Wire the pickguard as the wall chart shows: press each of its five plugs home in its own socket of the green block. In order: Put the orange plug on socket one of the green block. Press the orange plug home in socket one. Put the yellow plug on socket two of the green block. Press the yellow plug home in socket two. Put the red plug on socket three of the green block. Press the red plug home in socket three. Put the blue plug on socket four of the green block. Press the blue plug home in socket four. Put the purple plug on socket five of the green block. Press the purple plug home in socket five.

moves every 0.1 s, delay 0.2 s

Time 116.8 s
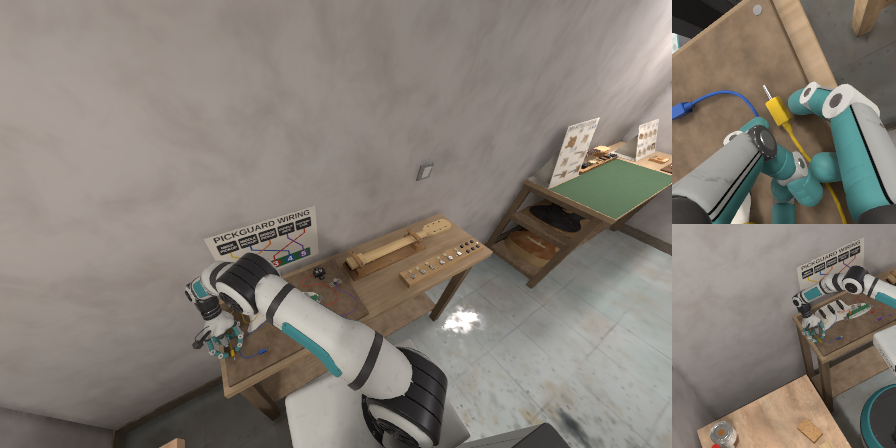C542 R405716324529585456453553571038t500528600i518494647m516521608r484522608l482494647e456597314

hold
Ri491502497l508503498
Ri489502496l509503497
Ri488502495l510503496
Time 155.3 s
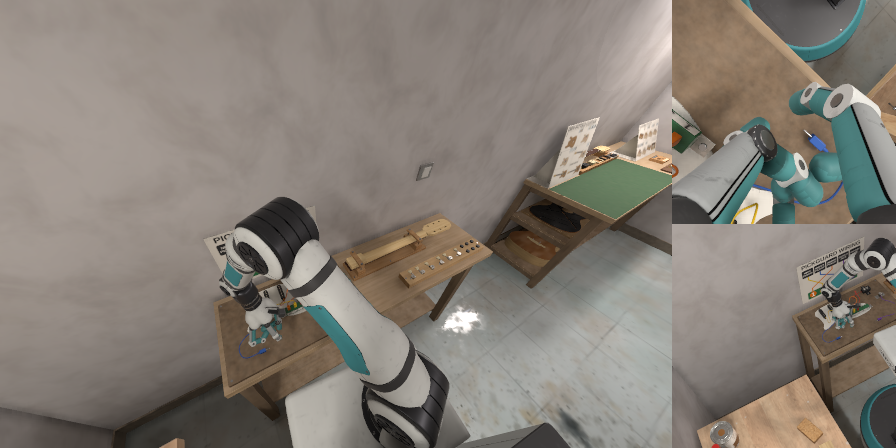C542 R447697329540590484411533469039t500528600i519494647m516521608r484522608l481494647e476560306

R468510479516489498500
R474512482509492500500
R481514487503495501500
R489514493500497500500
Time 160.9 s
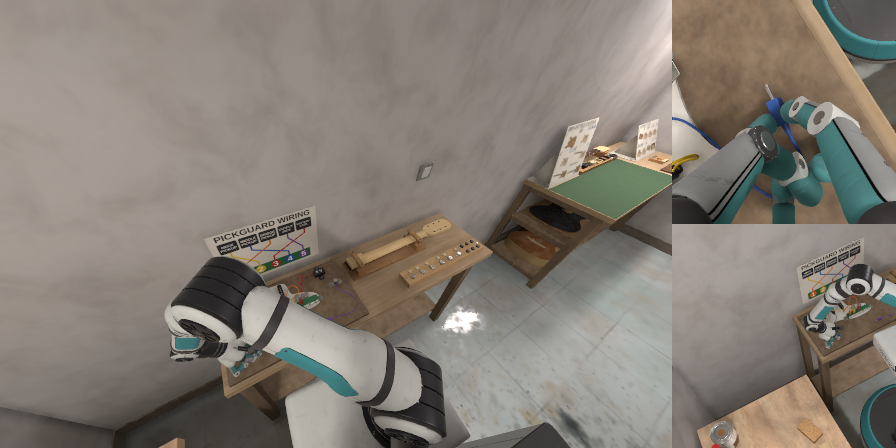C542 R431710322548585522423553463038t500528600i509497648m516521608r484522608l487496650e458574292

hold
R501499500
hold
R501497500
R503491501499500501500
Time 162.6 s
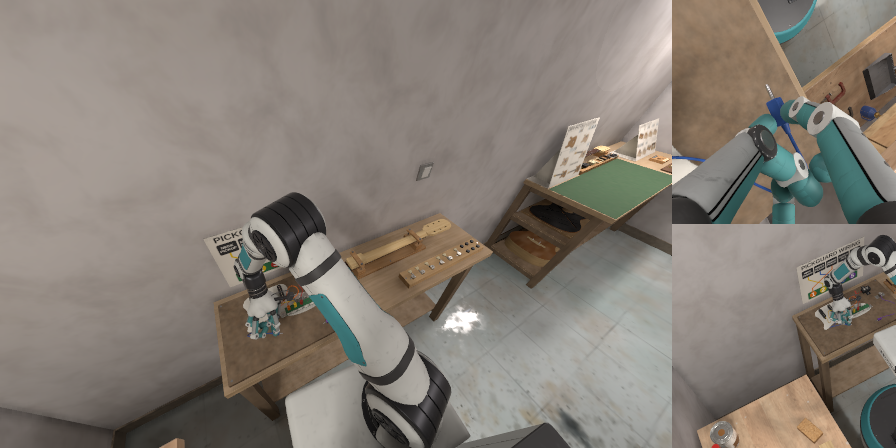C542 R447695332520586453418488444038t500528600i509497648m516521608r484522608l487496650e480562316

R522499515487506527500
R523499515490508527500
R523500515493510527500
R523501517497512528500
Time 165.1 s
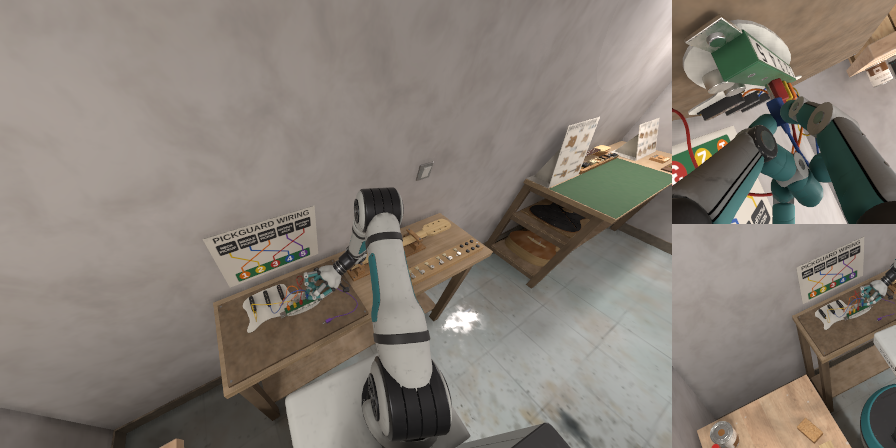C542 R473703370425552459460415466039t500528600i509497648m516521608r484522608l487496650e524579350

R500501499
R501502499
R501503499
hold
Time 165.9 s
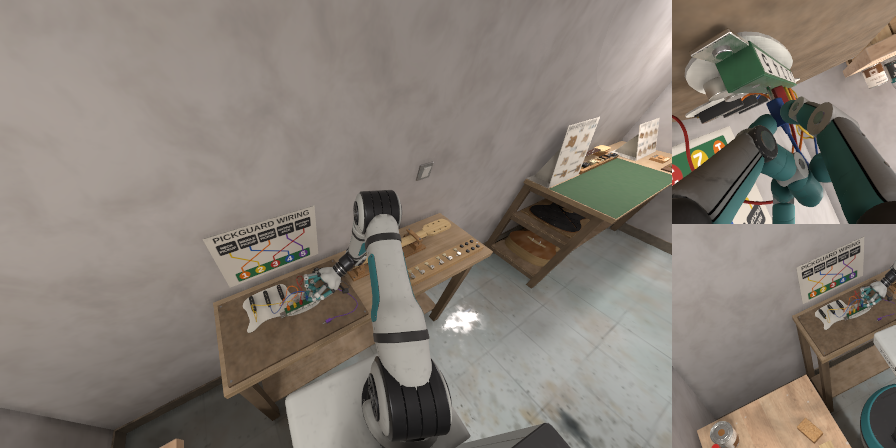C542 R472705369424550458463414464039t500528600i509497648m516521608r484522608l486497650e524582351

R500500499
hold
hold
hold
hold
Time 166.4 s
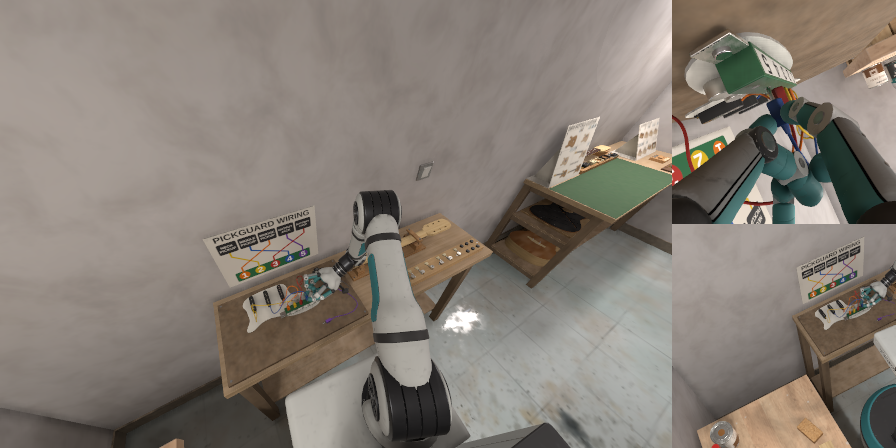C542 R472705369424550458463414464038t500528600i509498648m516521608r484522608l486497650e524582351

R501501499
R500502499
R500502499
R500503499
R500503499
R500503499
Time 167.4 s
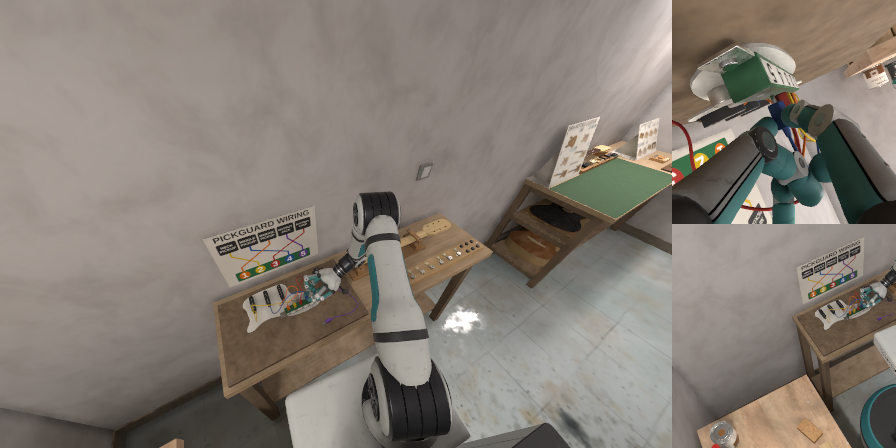C542 R472707370424550458463414464038t500528600i507500647m516521608r484522608l485499650e524583352

R500501499
R500501499
hold
hold
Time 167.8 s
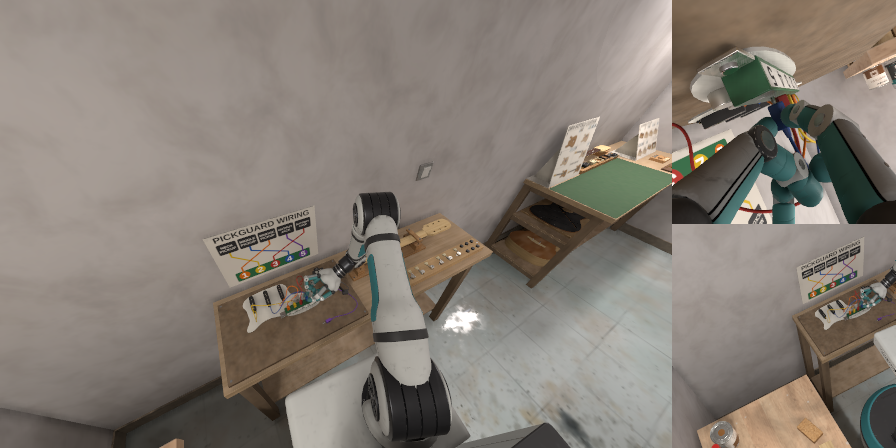C542 R472708370424550458463414464039t500528600i507500647m516521608r484522608l485499650e523584352

Ri507498501l495491501
Rl496487500
Ri507497501l496485500
Ri507497501l496494499
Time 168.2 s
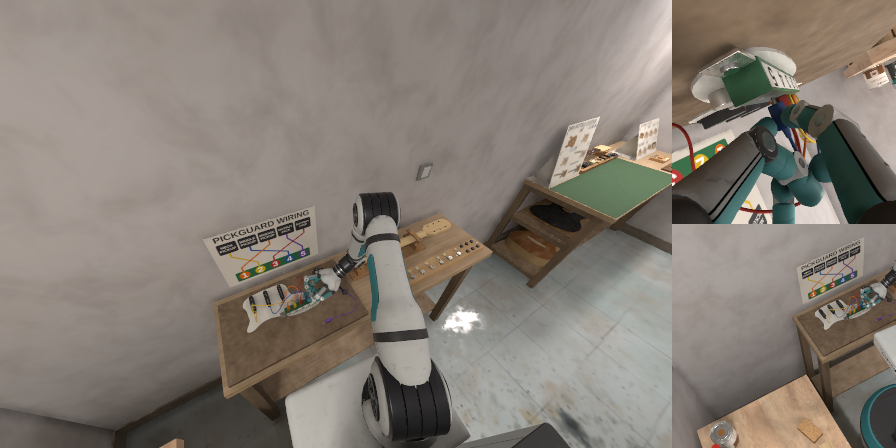C542 R472708370424550458463414464038t500528600i508500647m516521608r484522608l485498650e524584352

Ri504497500l501505497
Ri502498499l503509497
Ri500498499
Rl502504499
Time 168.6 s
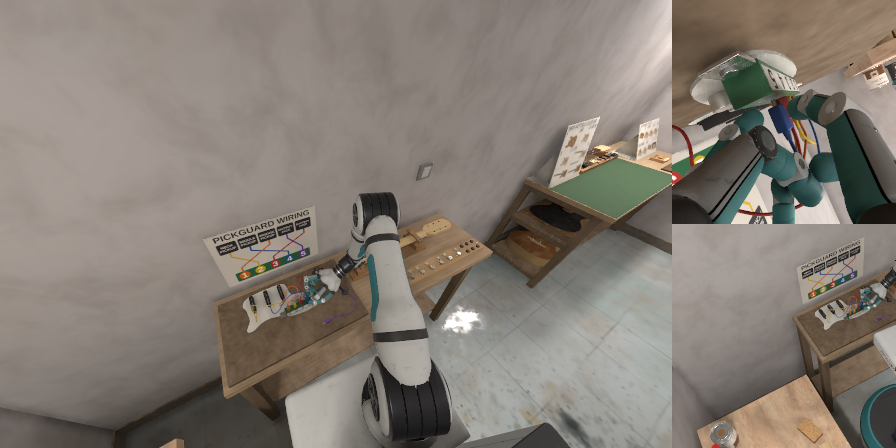C542 R472708369424550458463414464039t500528600i516497647m516521608r484522608l481487648e523584352

Rl501502500
hold
hold
R499496499500501495500t500500499
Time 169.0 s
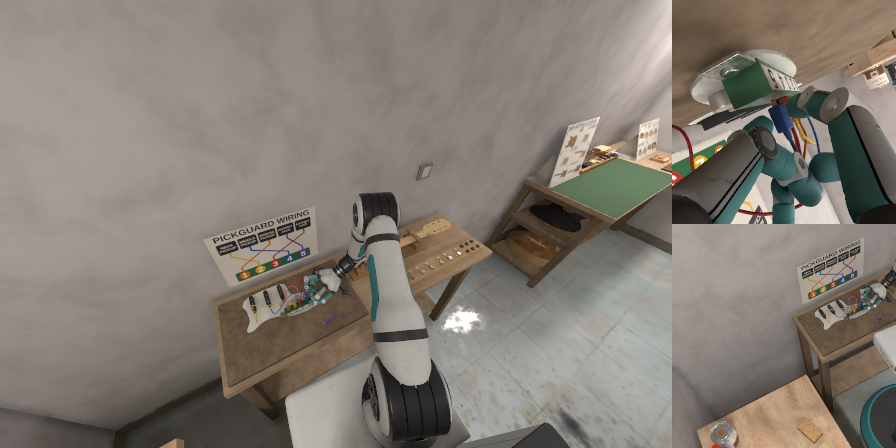C542 R472708369424550458463414464038t500528600i516495646m516521608r484522608l484494647e524584352

R498492499501503490500
R497491498501504488500
R497492498501504487500
R497492499501504488500t500500501
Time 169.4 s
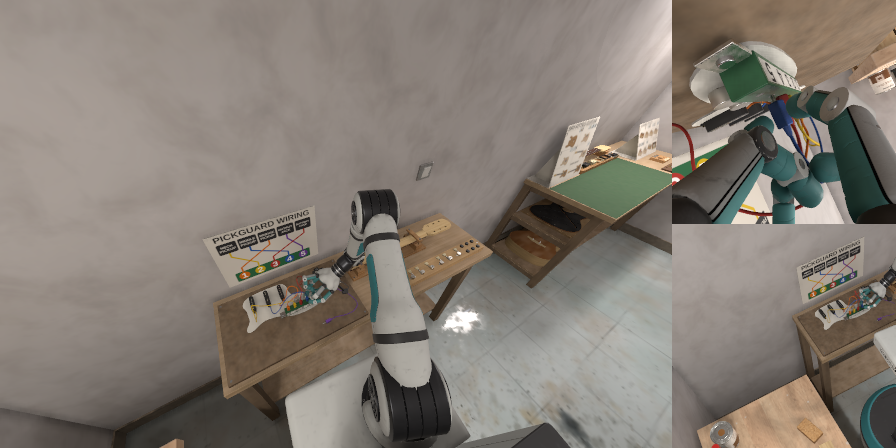C542 R472707369428556460456418464038t500528600i516495646m516521608r484522608l484495647e522580350

R497492499501503491500
R499495499501501495500
hold
Rt500500499
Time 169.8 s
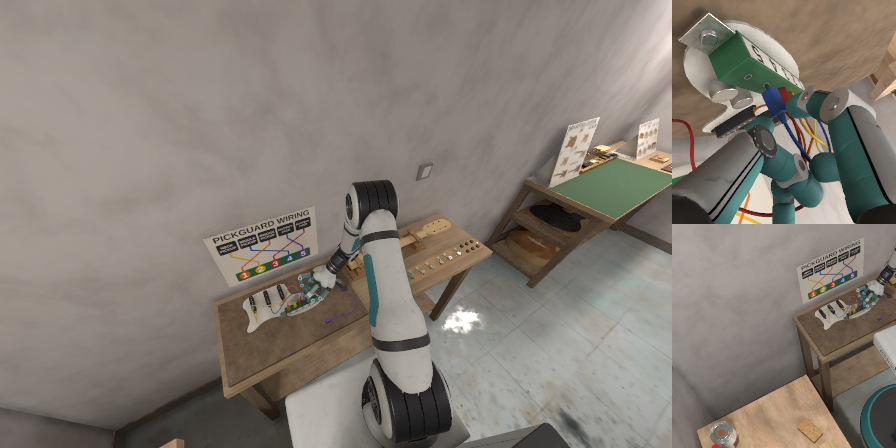C542 R471704369436568465440427466038t500528600i516495646m516521608r484522608l484495647e519571344

hold
Ri495502500l505502500
hold
Rt500500501i495502500l505502500
Ri495501499l505501499
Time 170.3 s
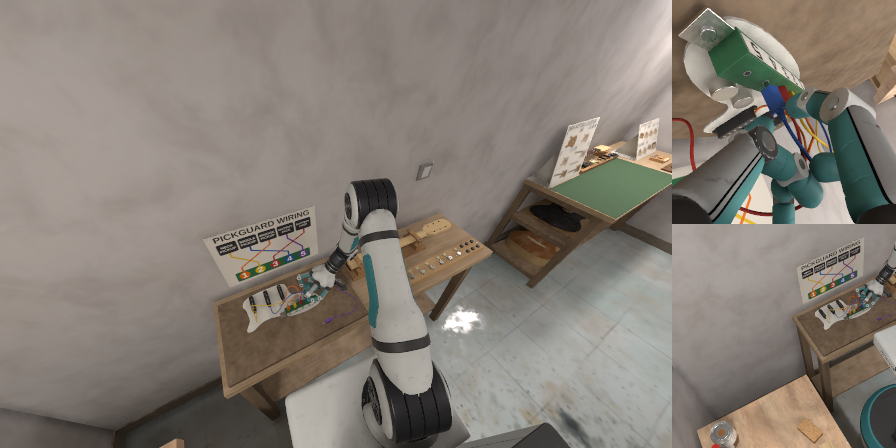C542 R470704369437570465439428466038t500528599i515495647m516521608r484522608l485495647e518570344

Ri496501500
hold
Ri496501500l503501500
Rt500500499i495501499l505501499
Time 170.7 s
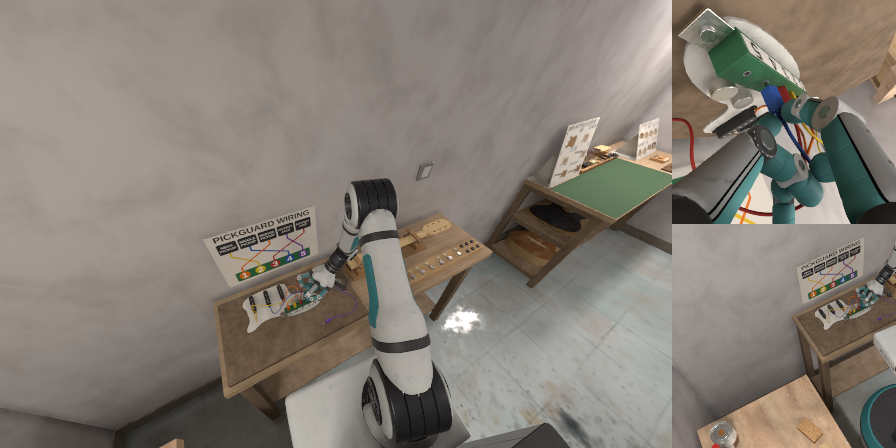C542 R470704369437570465439428466039t500528600i510497647m516521608r484522608l490497647e518570344

Ri494501498
Ri493501496l507501497
Ri495500497l508501496
Ri497498498l509500495
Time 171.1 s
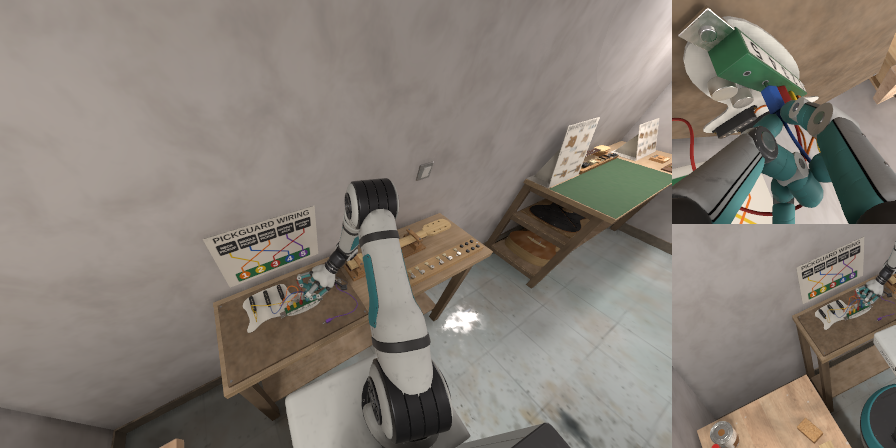C542 R470703369437570465439428466038t500528600i508498648m516521608r484522608l491498648e518570344

hold
R501500499
R501502499
R501504499499501500500
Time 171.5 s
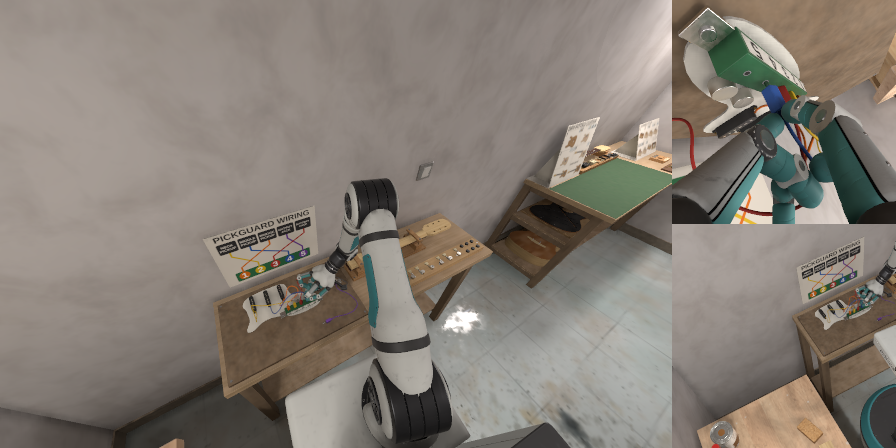C542 R470703369437570465439428466038t500528599i510497648m516521608r484522608l493498647e518570344

R501505499
R501505500500500500500t500500499i497498499l499497501
R501505500i495495498l498494501
R501506499t500499500i493493498l497490502
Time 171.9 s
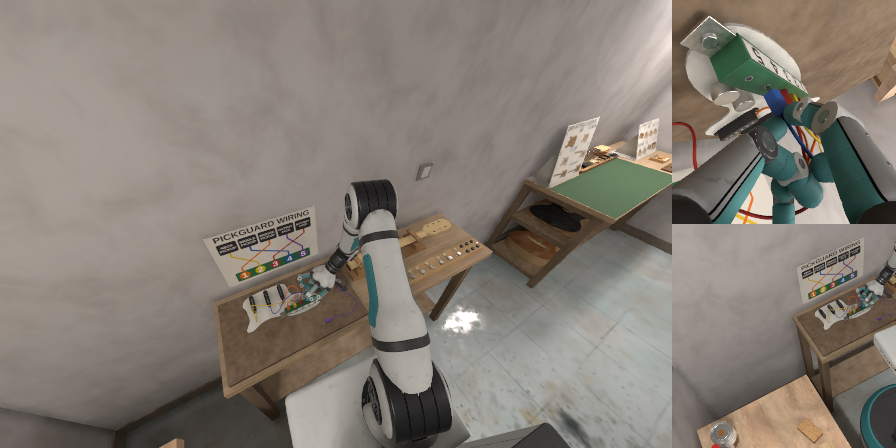C542 R471705370437569465439428467038t500528599i510501647m516521608r484522608l493501646e518571345

R501506499t500500501i493493498l496490502
R501506499l497490503
R501505499l499494501
R501504500
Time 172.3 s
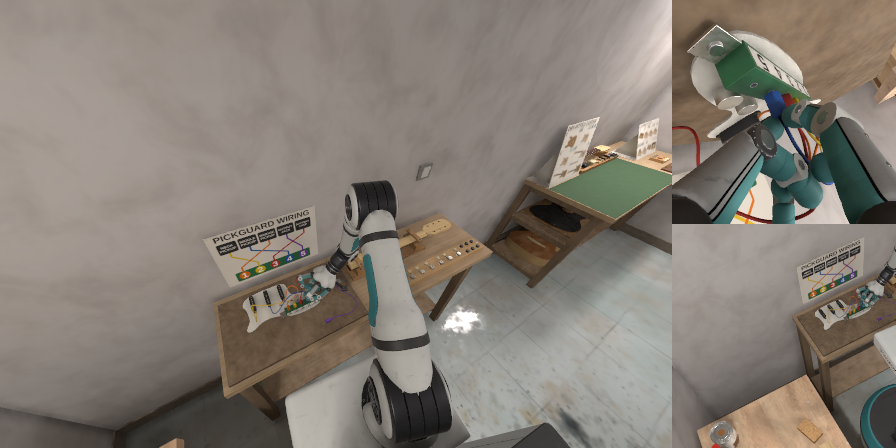C542 R471706370437569465439428467038t500528599i508500646m516521608r484522608l490500646e518572346

R501504500
hold
R500501499
R499499499
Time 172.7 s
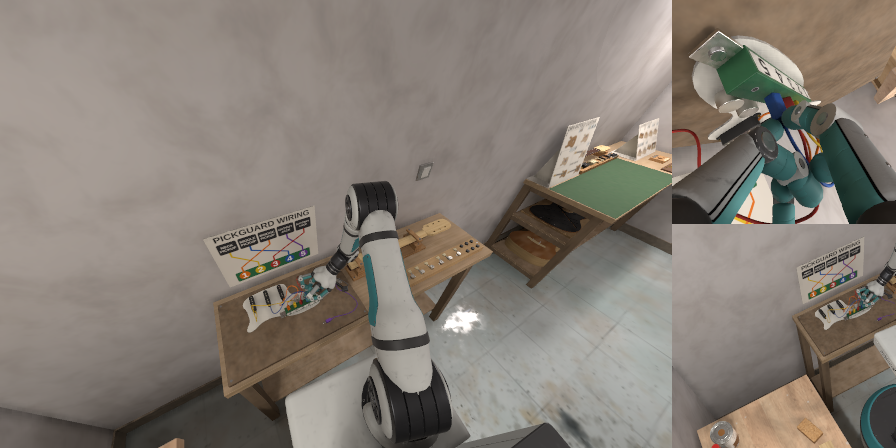C542 R471706370437569465440427467038t500528600i507501646m516521608r484522608l490501646e518573346

R498498499
R498497499
R499498499
Ri494497498
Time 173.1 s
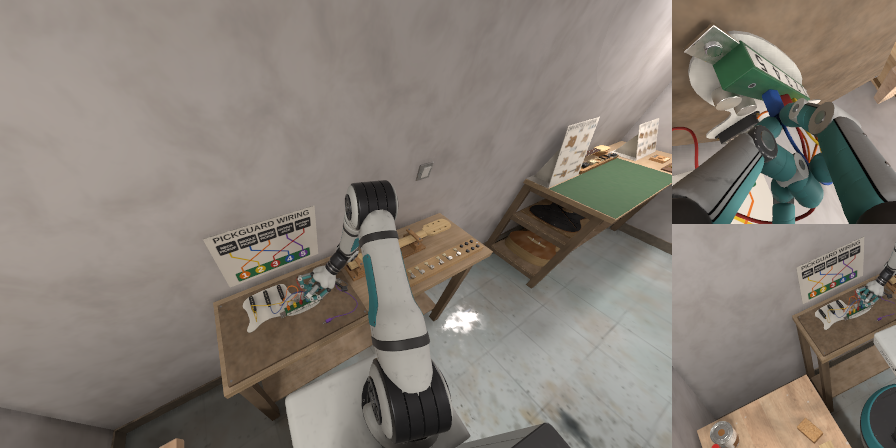C542 R471705370437569465439428467039t500528600i507498646m516521608r484522608l489498647e518572345

Ri494497498l500496500
Ri494496498
Ri505498501l495498500
Rt500500499i505499501l495499500
Ri505499501l495499500
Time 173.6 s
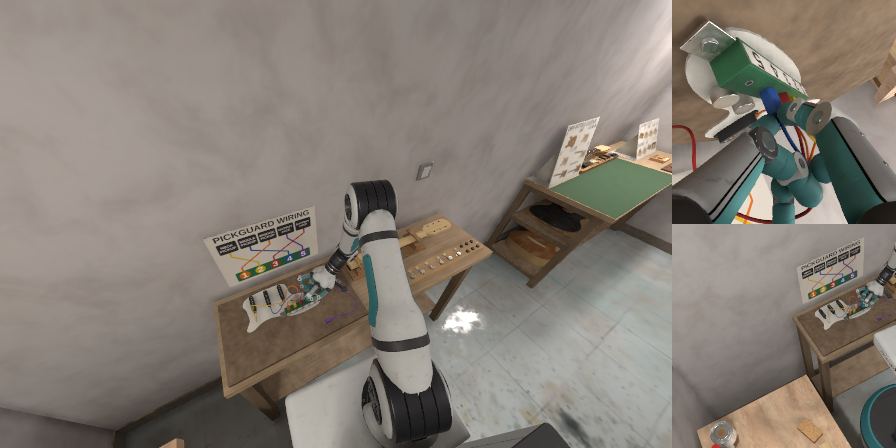C542 R471705369437569465439428467038t500528600i506497647m516521608r484522608l488496647e518571345

Ri505498501l495499500
Rt500500501i505497500
Ri504496500
Ri505498500
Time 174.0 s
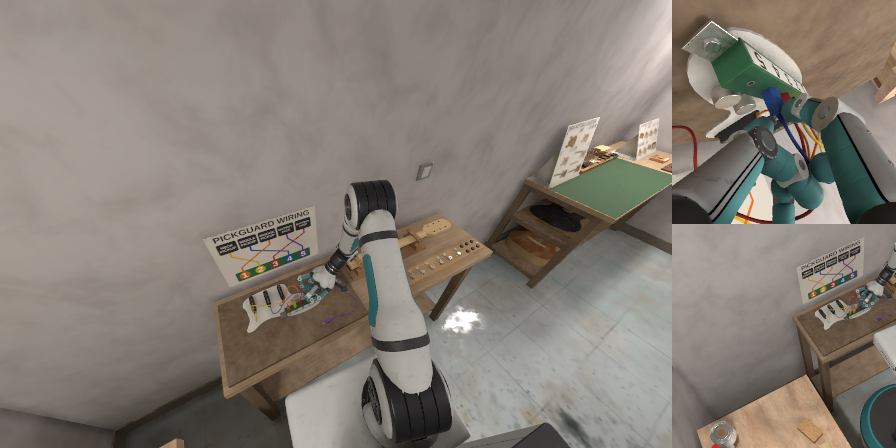C542 R471705369437569465439428467038t500528599i511496647m516521608r484522608l483495647e518572345

Ri505499500
hold
Rt500500499
hold
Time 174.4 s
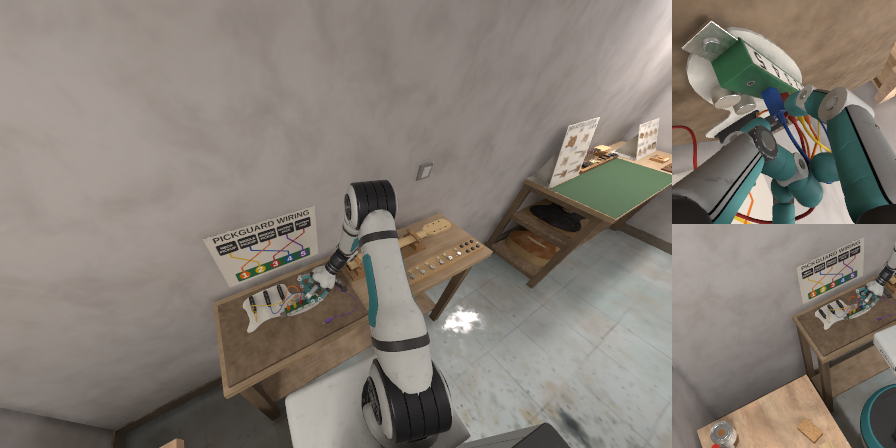C542 R471705369437569465439428467038t500528600i517493647m516521608r484522608l481494647e518571345

hold
R507494502501502500500t500500501
R514487505501504500500
R521482505500507499500
R524480503497511497500
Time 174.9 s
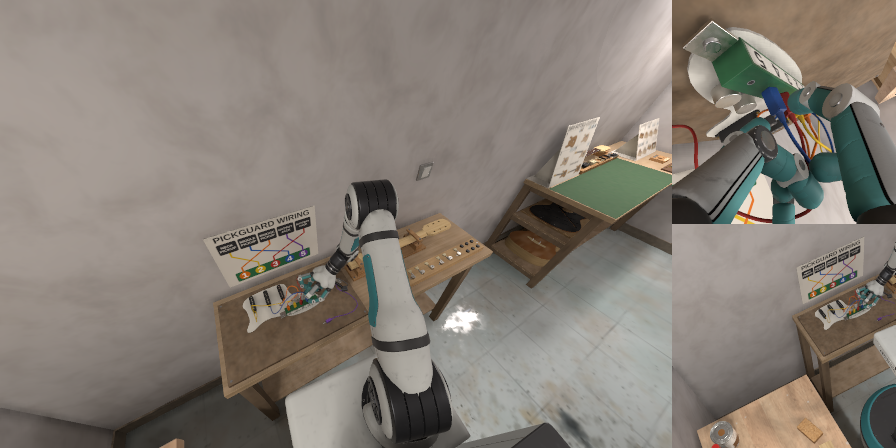C542 R472704370437570466439428467039t500528599i519493647m516521608r484522608l481494647e519570344

R521483499490517494500
R516488496484523491500
R512492493481525489500
R509494491480525488500
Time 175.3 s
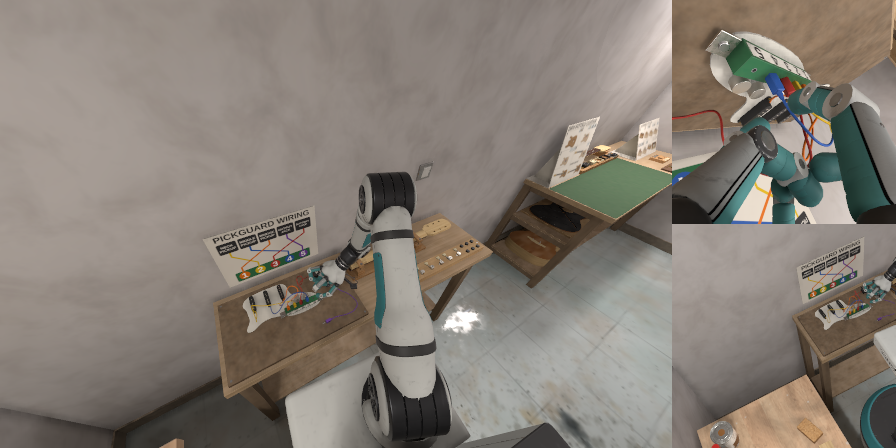C542 R480697371435571473431430484038t500528600i519493647m516521608r484522608l481494647e525563339

R507496491479525488500
R506497491479525488500
R506498490480526488500
R505499490480526489500
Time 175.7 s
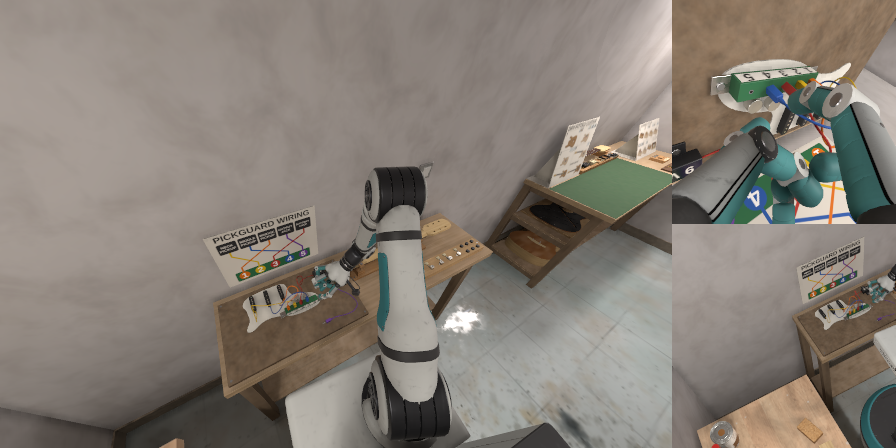C542 R485694368437574476423446533039t500528600i519493647m516521608r484522608l481494647e527558335

R505499491480526489500
R505499492480527489500
R505499491481527489500
R506499492481527489500
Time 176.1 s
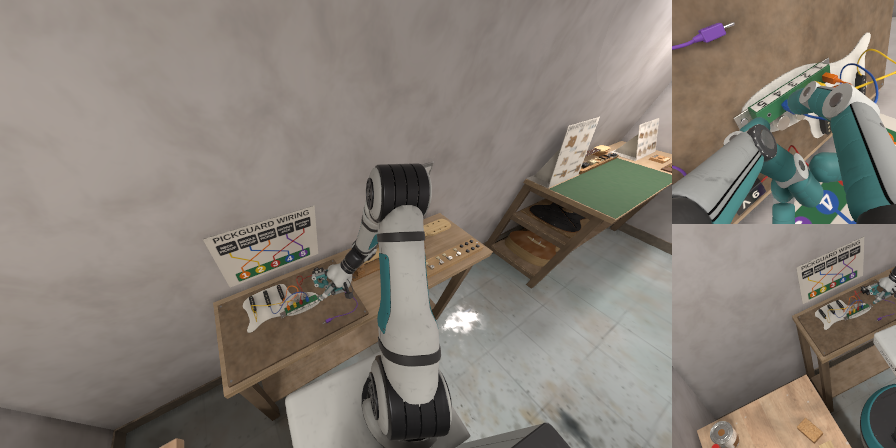C542 R487694365441577477438475575039t500528600i519493647m516521608r484522608l481494647e527555332

R506500492481528489500
R506501492482528489500
R507501492483528489500
R507501493483528489500
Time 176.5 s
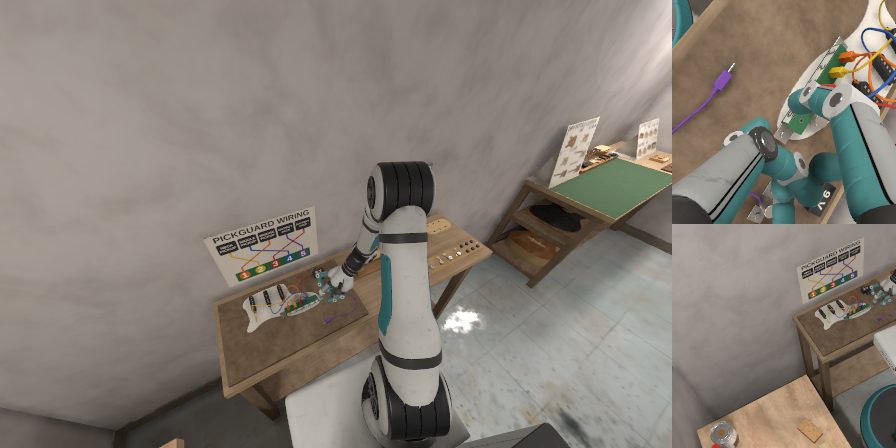C542 R489694361445580478474509596039t500528600i519493647m516521608r484522608l481494647e527553330

R508502493483528490500
R508503493483528490500
R509505494483529490500
R509507495483529490500
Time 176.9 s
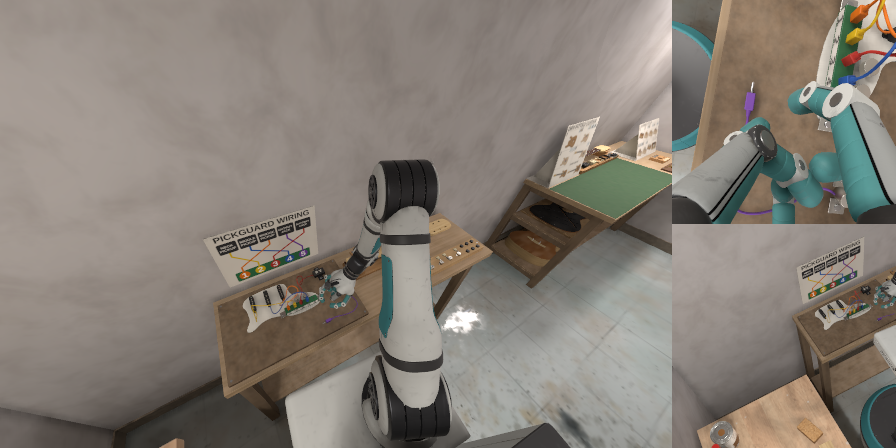C542 R492695358449583479520535591039t500528600i519493647m516521608r484522608l481494647e527551328

R508509495484527491500
R507511495485525491500
R506514496488518493500
R505515497492511496500
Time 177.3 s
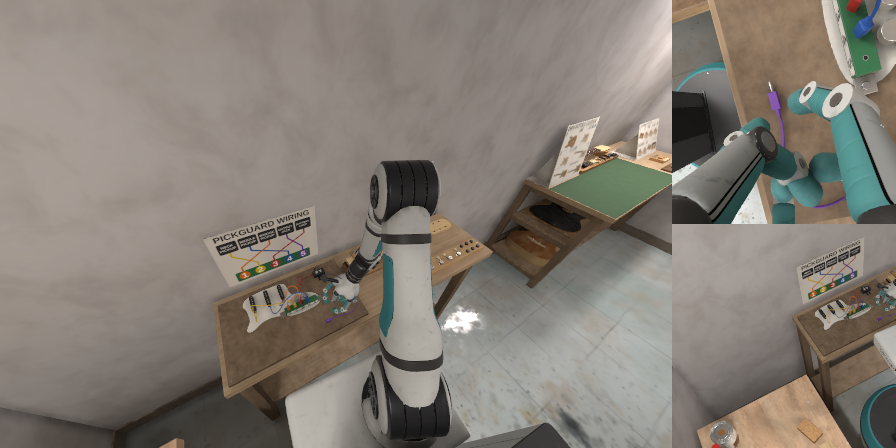C542 R496699356452585479561550562038t500528600i519493647m516521608r484522608l481494647e528552329

R503515498495505498500
R502513499497502499500
R501507499499500500500
hold
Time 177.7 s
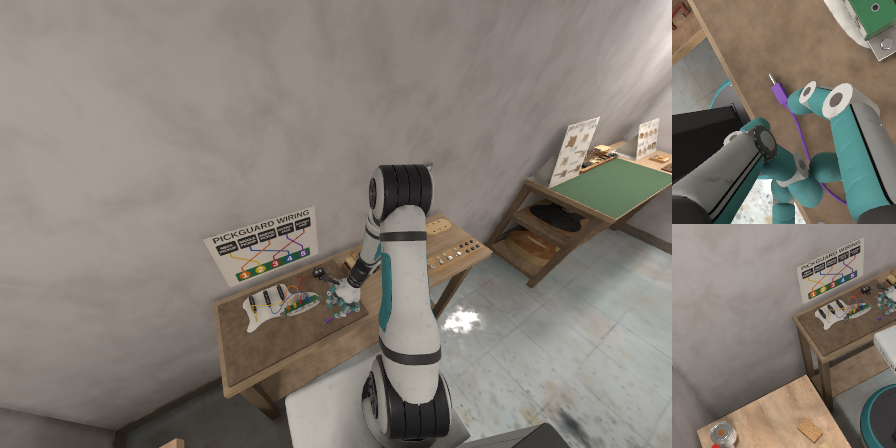C542 R498706355454585476575552541039t500528600i519493647m516521608r484522608l481494647e528557334

hold
R498501497
R495504494
R493508493500501500500
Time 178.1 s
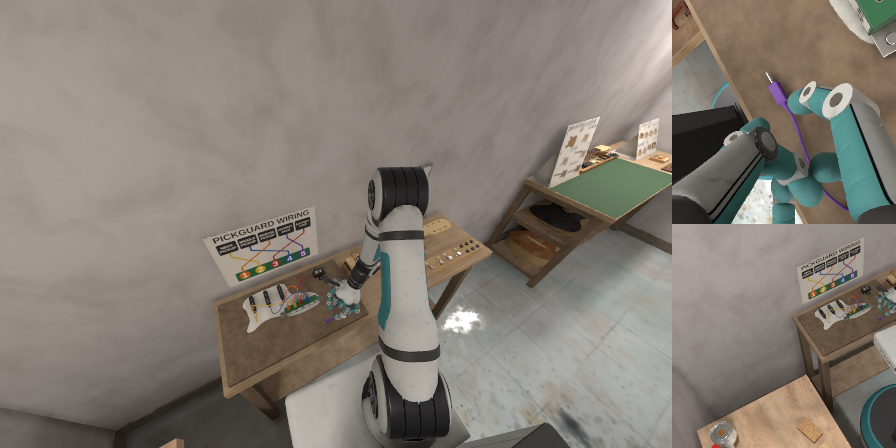C542 R498708355454585475575553540038t500528600i519493647m516521608r484522608l481494647e528559336

R494510493
R496511495
R498511497
R499509498
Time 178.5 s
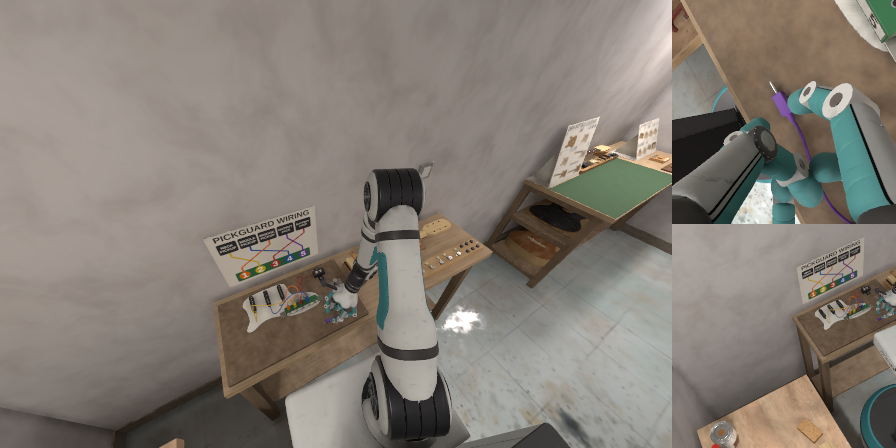C542 R495711352453585475575553540039t500528600i519493647m516521608r484522608l481494647e527561337

R500506499
R500504499
R501503499
hold
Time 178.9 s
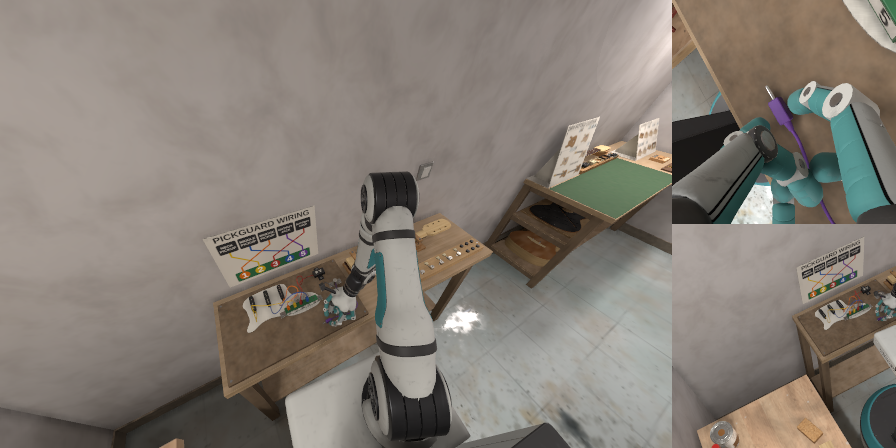C542 R494715352453585475575553540038t500528600i519493647m516521608r484522608l481494647e526564340

hold
hold
Ri493503500l508502500
hold
Ri493503500l508502500
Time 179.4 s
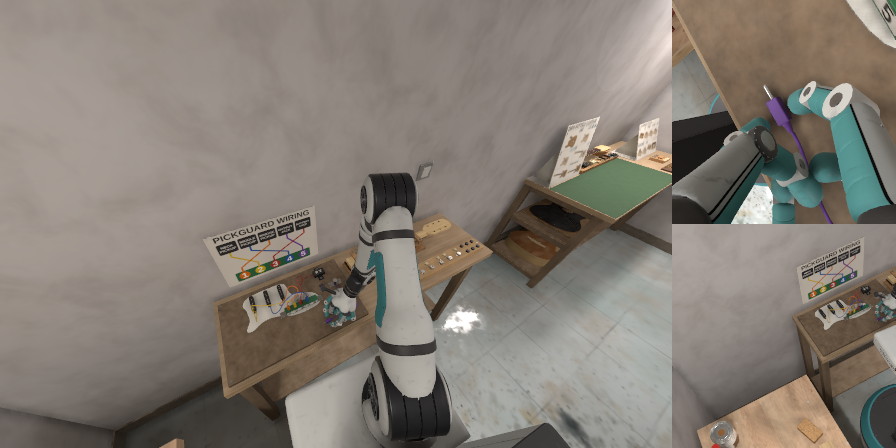C542 R495716352453585475575553540039t500528600i519493647m516521608r484522608l481494647e526565341

Ri493503499l507502499
Ri494502499l506502499
Ri492503498l507502499
Ri491503497l508502499
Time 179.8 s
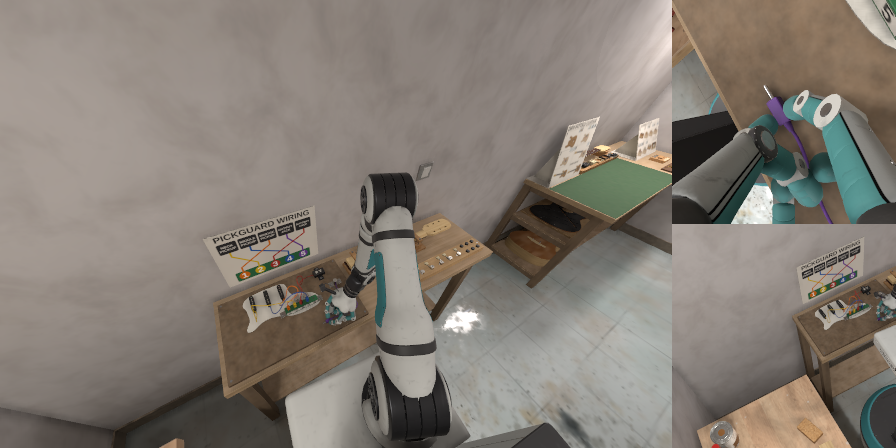C542 R495716352453585475575553540038t500528600i512496648m516521608r484522608l488496648e526565341

R500500499i489503495l509502497
Ri485504492l513503493
Ri484503491
Rl511501494
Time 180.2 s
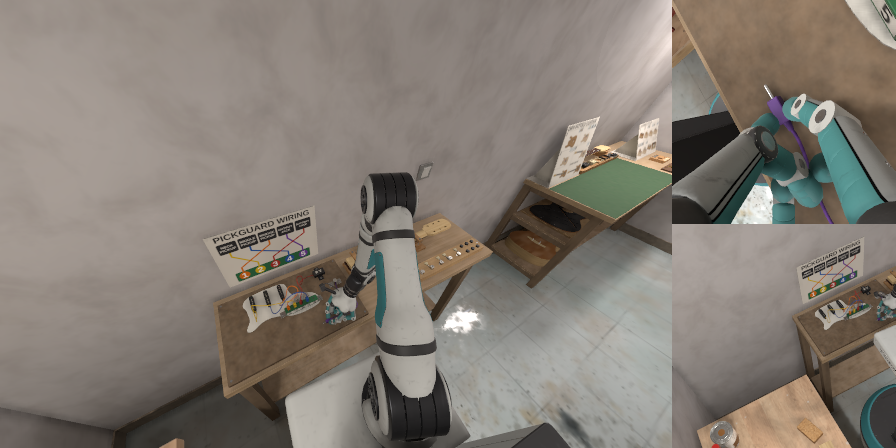C542 R494716352453585475575553540039t500528600i511497649m516521608r484522608l489497650e526564341

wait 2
R501498499
R501496499
R500493499
R500490499
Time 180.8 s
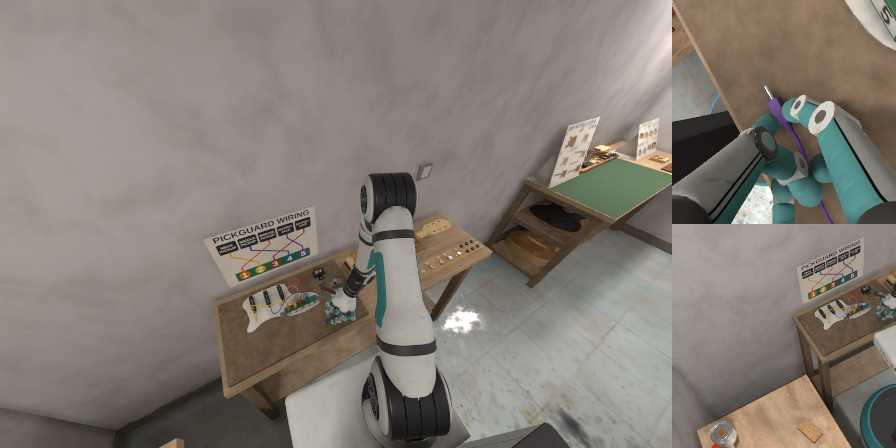C542 R495716352453585475575553540038t500528600i510498649m516521608r484522608l488497649e526564340

R501488499
R501486499
R501486499500500501500
R500488499
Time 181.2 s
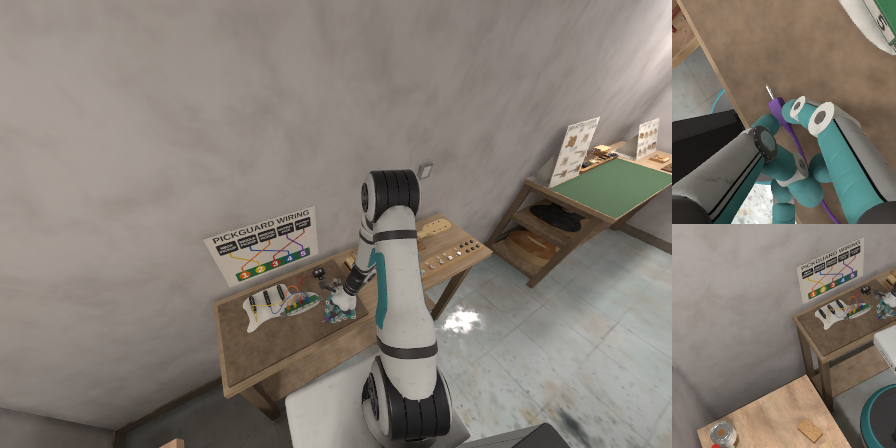C542 R495712352453585475575553540039t500528600i510498648m516521608r484522608l488497650e526561338

R500493499
hold
hold
R501494499502498501500
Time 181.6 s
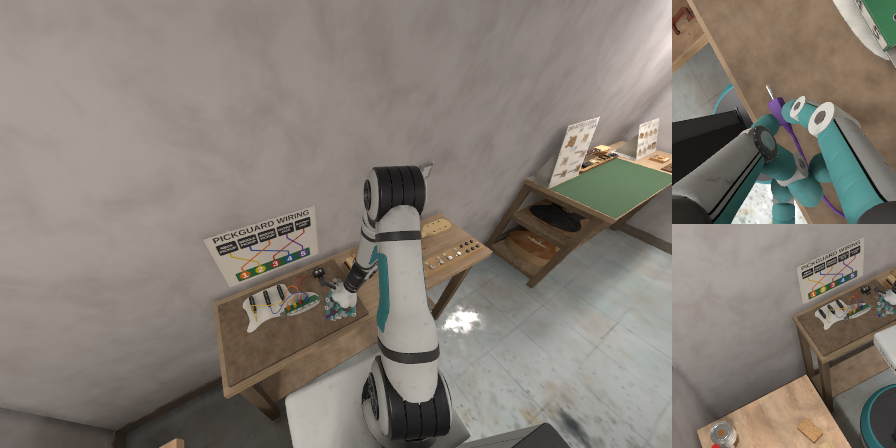C542 R494707352453585476575553540038t500528600i510498648m516521608r484522608l488497650e526558335

R501489499504494503500
R501489500507489506500
R500491501510484508500
R500493501513479511500
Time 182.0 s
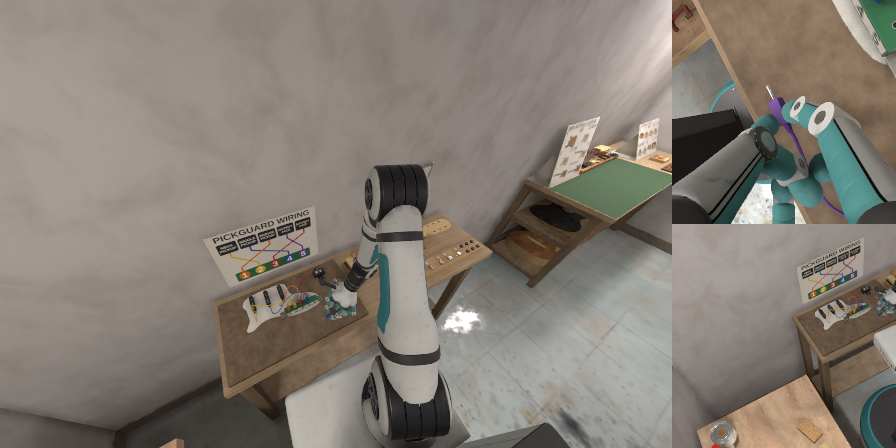C542 R494705351452584476572553545039t500528600i510498648m516521608r484522608l488497650e527556333

R501493501515476513500
R501494502516475513500
R500496501517474514500
R500497501517475514500
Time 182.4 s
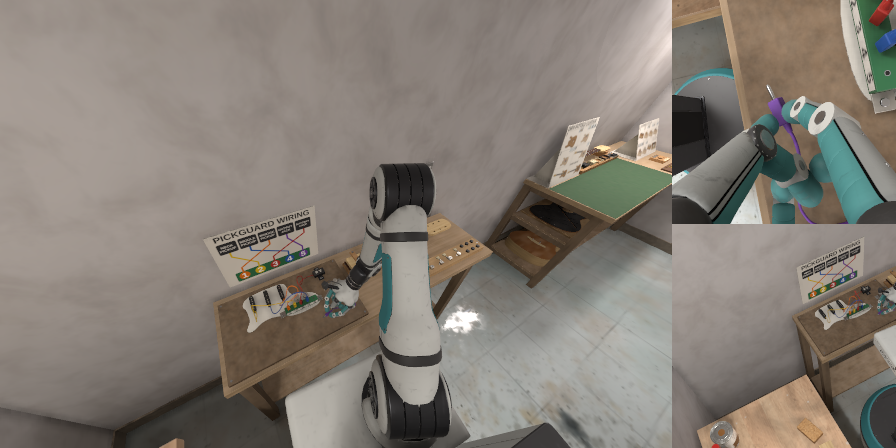C542 R494701352446581476545551573039t500528600i510498648m516521608r484522608l488497650e529555332

R500497501518476514500
R500497501519476514500
R500497502519477514500
R499498502520477515500
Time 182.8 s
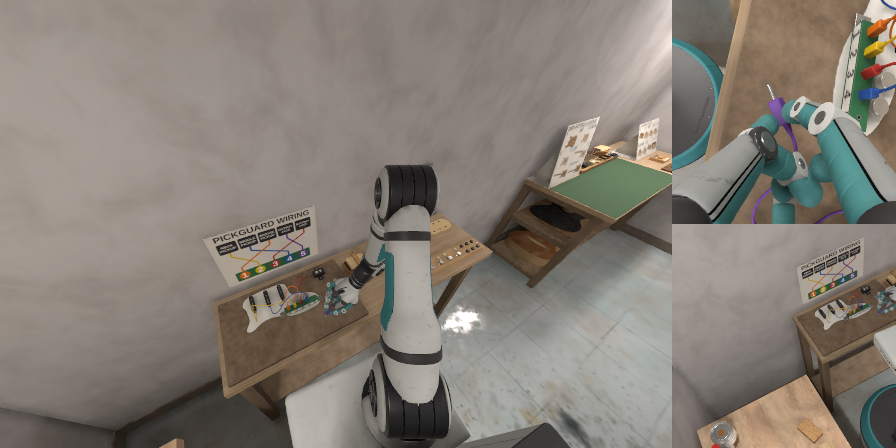C542 R494700353439576475503533594039t500528600i509498648m516521608r484522608l488497650e531557334

R499499502520477515500
R499499502521478514500
R499498502522479514500
R499498502522480515500
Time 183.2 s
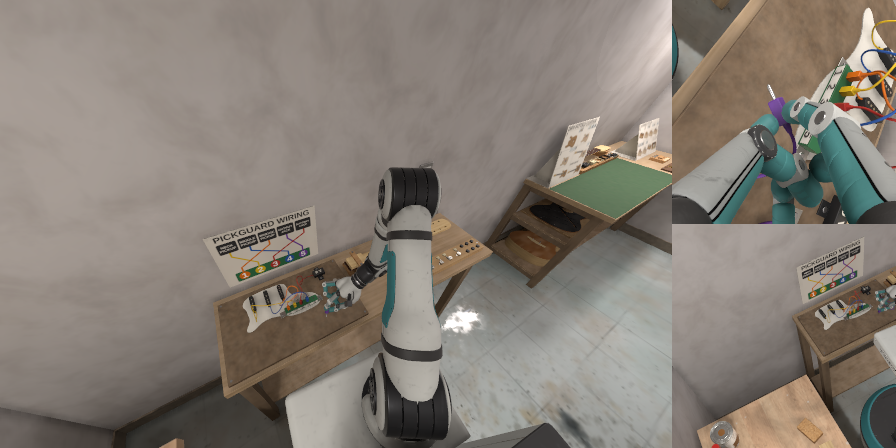C542 R493699354432569474465500594039t500528600i509498648m516521608r484522608l488497650e534560337

R499499502522480515500
R498500503523481514500
R498500504524482514500
R498500504524482514500
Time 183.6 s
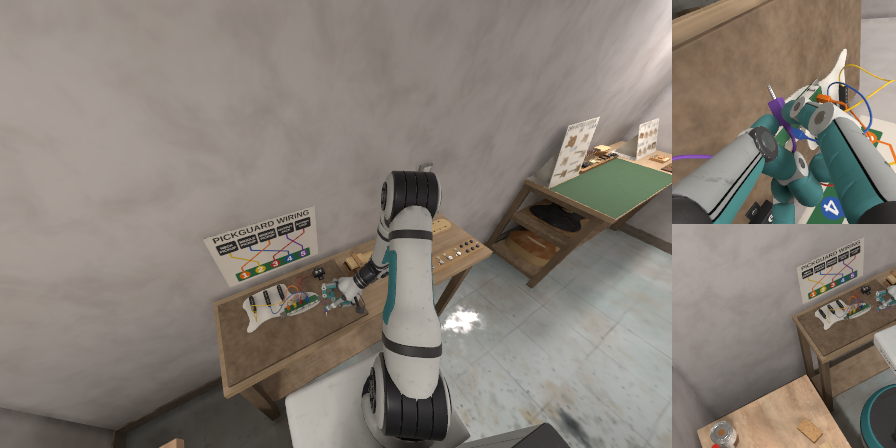C542 R492699355426562474442461572038t500528600i509498648m516521608r484522608l488497650e536563339

R497500505525482514500
R496500506525483514500
R494501508524484514500
R489503514523484511500
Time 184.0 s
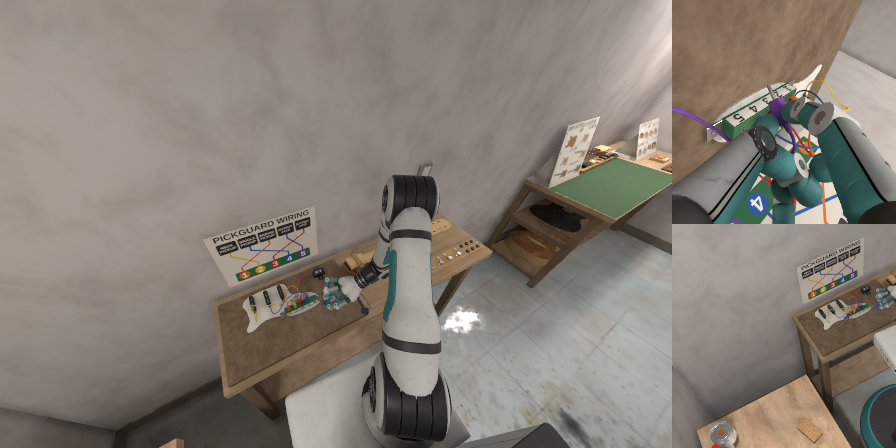C542 R490699358421555475439428533039t500528600i509498648m516521608r484522608l488497650e537567342

R484505521520486508500
R481506524514489504500
R480506524509493501500
R484504520506496500500
